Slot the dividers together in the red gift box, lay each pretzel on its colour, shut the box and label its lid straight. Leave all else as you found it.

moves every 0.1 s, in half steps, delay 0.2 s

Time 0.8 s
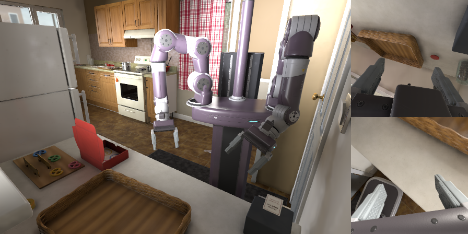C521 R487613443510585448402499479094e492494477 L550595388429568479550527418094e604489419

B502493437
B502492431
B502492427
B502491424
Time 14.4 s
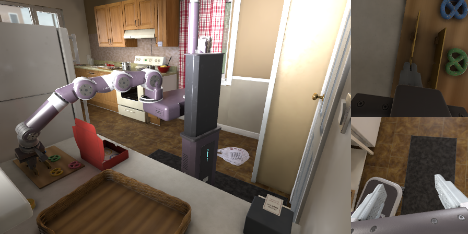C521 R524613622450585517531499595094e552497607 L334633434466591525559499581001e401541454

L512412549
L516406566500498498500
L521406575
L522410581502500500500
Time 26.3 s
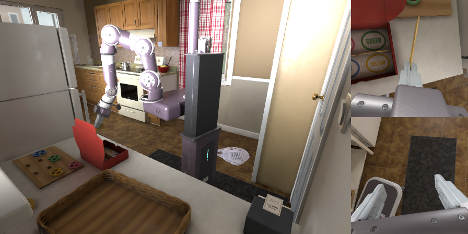C521 R524613622450585517531499595094e552497607 L394610488460590484438485577001e423489499

L564556433487468489500
L538554456488478493500
L516542480493488496500
L503524497496494499500
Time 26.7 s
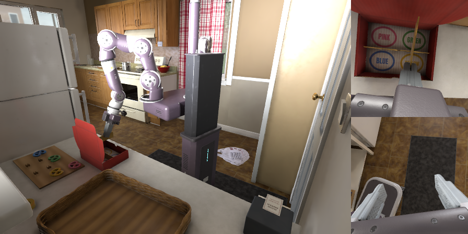C521 R525613622450585517531499595094e552497607 L408618474472591470422497563001e419496494

hold
hold
hold
L494508501
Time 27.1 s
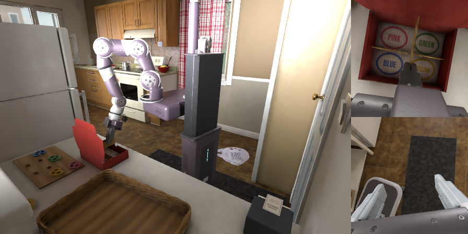C521 R524613623450585517531499595094e552497607 L410624471475591465419500558001e415503493

L492514500
L492518500
L494520501
L499518504500500498500
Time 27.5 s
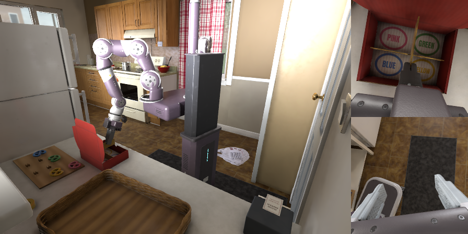C521 R524613622450585517531499595094e552497607 L410625471475591465419500558001e414504493

L499514504
L499510504
L499512504
L501512504
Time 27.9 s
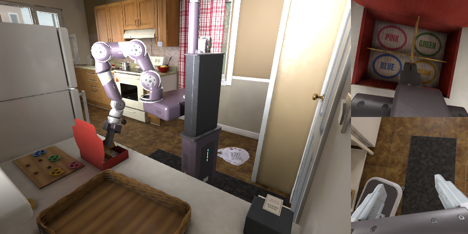C521 R524613622450585517531499595094e552497607 L409629471476591465419501558001e412508492

L502514501
L504514501
L504514501
L504512501
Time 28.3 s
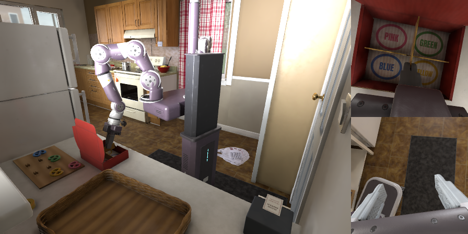C521 R524613622450585517531499595094e552497607 L409631471476591465419501558001e411510492

L502512501
L500516502
L499518502
L498514500
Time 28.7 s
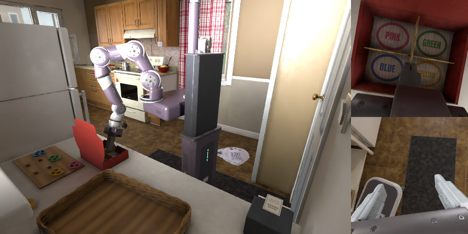C521 R524613622450585517531499595094e552497607 L410634470476591465419501558001e410513491

L496510501
L496508501
L496506501500500500521
hold
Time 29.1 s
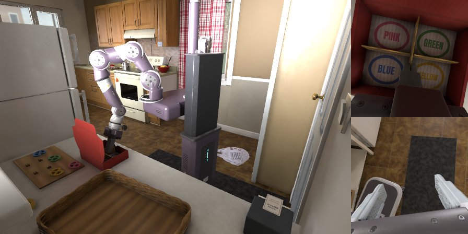C521 R524613622450585517531499595094e552497607 L410637469476591465419501558001e409517490

hold
hold
hold
hold
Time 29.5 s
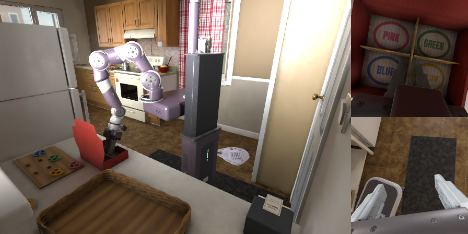C521 R524613622450585517531499595094e552497607 L409638469476591465419501558022e409517489

L501484504
L501464504
L500434502501506498500
L501408498505514495500
L503394489508520490500
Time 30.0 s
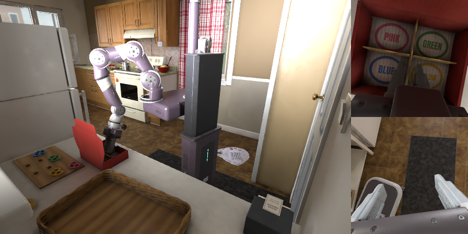C521 R524613622450585517531499595094e552497607 L409634469476591466419501558022e410513490

L507390480509526487500
L506388474511530487500
L503388472512532489506
L496386474512532491500
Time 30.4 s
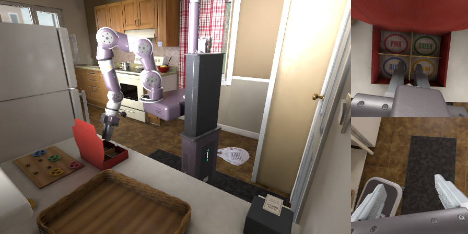C521 R524613622450585517531499595094e552497607 L410613466477594474427502569022e424489485

L490390469511534493510
L481400464511536495500
L463408460511538501509
L437434460510538508500
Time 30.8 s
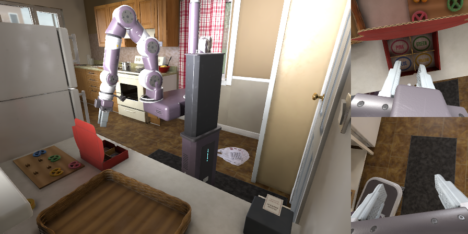C521 R524613622450585517531499595094e552497607 L410590460478597487445499584033e446470485

L414462459510536514510
L397490459510534516500
L391506459508534517511
L399516459507536513500
